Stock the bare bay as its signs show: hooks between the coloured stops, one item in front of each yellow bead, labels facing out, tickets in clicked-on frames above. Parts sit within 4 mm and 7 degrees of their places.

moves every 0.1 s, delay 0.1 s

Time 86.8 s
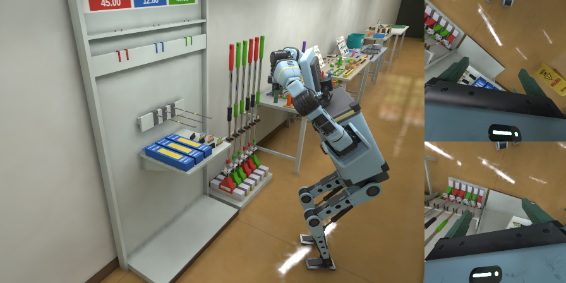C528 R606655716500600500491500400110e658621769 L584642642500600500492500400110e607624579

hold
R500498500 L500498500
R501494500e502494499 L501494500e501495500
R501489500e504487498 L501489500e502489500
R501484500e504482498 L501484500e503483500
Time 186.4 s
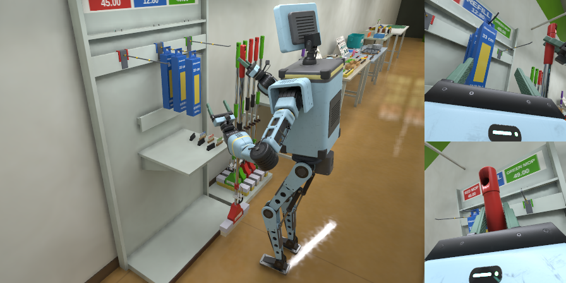C528 R538598693423440520526500597034e605663748 L505646639463440571589500546091e556666531

B500514500
B500516500
R500498498 B501518500
B501520500
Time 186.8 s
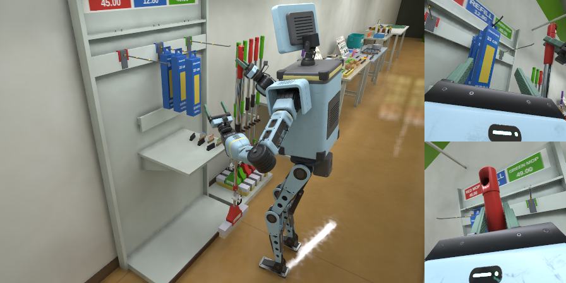C528 R534598688422440520526500597034e602663743 L501646634463440571589500546091e553666526

B501522500
B501524500
B501526500
B501528500
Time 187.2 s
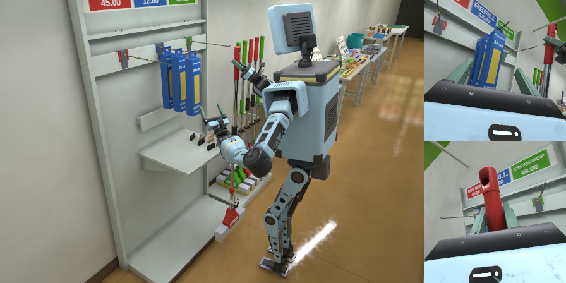C528 R528598680423440521526500597034e596664736 L495646626463440571589500546091e547666518

B501530500
B501531500
B501533500
B501534500
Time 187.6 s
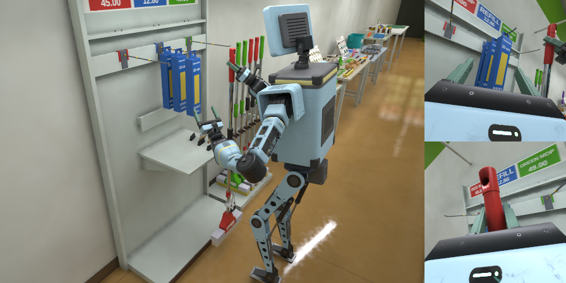C528 R521598669422440520526500597034e589663725 L488646615463440571589500546091e540666508

B501535500
B501536500
B501538500
B502538500
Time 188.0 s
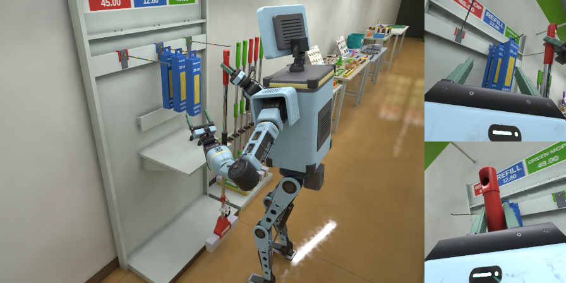C528 R512598656423440521526500597034e580663712 L479646602463440571589500546091e531666495

B502539500
B501539501
B501540501
B501540500
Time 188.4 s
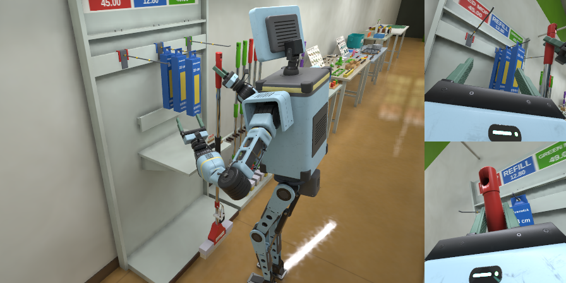C528 R502598642423440520526500597034e570664698 L469646588463440571589500546091e521666481

B502540500
B502540500
B501539500
B501539500
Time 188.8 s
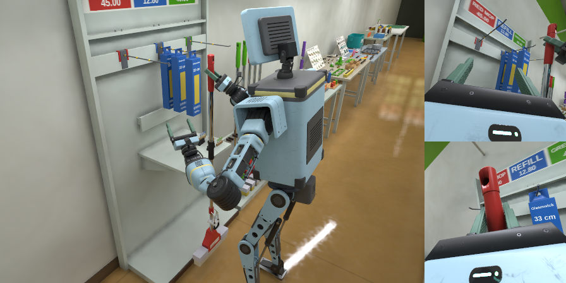C528 R493598629422440520526500597034e560663684 L460646575463440571589500546091e511666467

B501539500
B502538500
B502537500
B501536500
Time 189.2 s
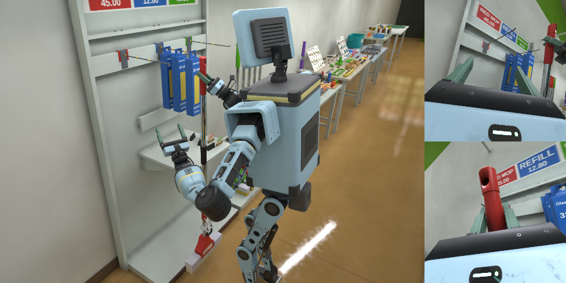C528 R482598614423440521526500597034e550664670 L449646560463440571589500546091e501666453

B501535500
B501533500
B501532500
B501530500
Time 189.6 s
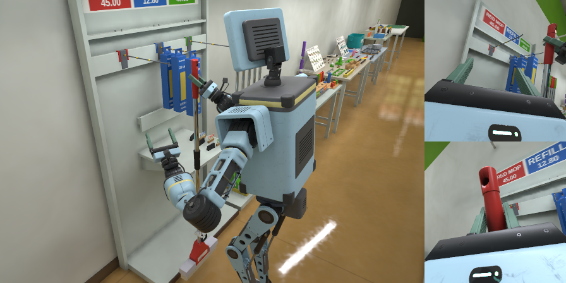C528 R473598601422440521526500597034e541664657 L441646547463440571589500546091e492666440

B501529500
B501527500
B501525500
B501523500
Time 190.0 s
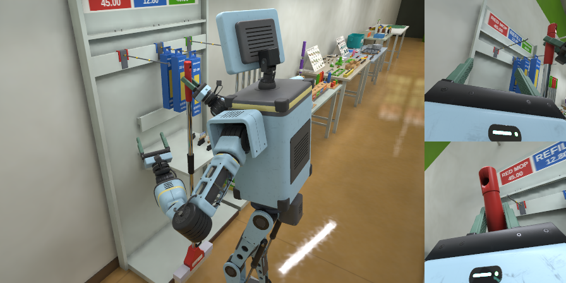C528 R466598591423440521526500597034e534664647 L433646537463440571589500546091e485666430

B501521500
B501519500
B501517500
B500514500
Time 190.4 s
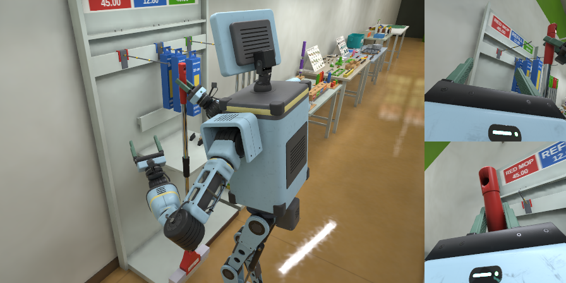C528 R461598584423440521526500597034e528664639 L428646530463440571589500546091e480666422

B500512500
B500510500
B500507500
B500504500
